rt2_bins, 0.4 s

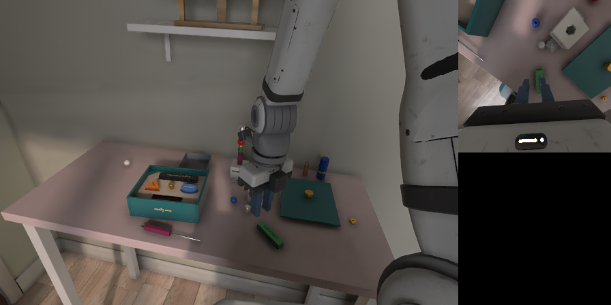R 412 118 76, 1 0 -100, 65 -76 0, 22. Base. Camera -28 170 468, 86 5 -50, 8 -100 4

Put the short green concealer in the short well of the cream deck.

0 119 112 104 129 128 120 204 128 128 128
